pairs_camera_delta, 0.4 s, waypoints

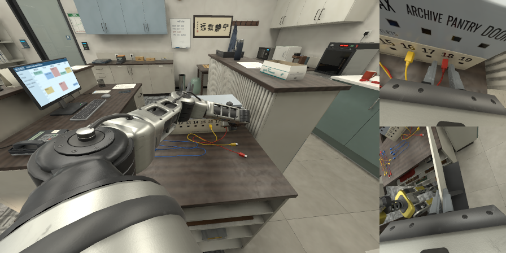R 522 208 3, -30 38 87, 94 28 20, 4. L 213 -11 752, -6 14 99, 100 -5 7, 28. Base. Head 55 35. Camera 502, 0 -82 -57

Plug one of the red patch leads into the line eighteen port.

R: position x=-1 y=-1 z=-1 rotation rx=+0.0 ry=-0.2 rz=+0.3 grip=-4 | L: position x=+2 y=-8 z=-47 rotation rx=-0.4 ry=+15.1 rz=+10.4 | base forward=+0 left=+0 turn_left=+0.0
